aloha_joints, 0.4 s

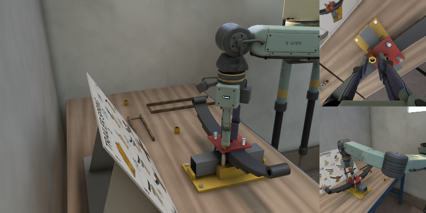R joints -63 104 86 87 77 94 32, 756 170 137, 0 1 -100, -84 -54 -1, 27. Torso joints 621. Base. Camera 1268 666 515, -49 -78 -39, -84 54 -3
[-1.092, 1.808, 1.501, 1.527, 1.344, 1.649, 0.553, 0.22, 0.621, 0.000, 0.000, 0.000]

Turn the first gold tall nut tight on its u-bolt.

[-1.091, 1.867, 1.560, 1.531, 1.280, 1.598, -0.349, 0.22, 0.621, 0.000, 0.000, 0.000]
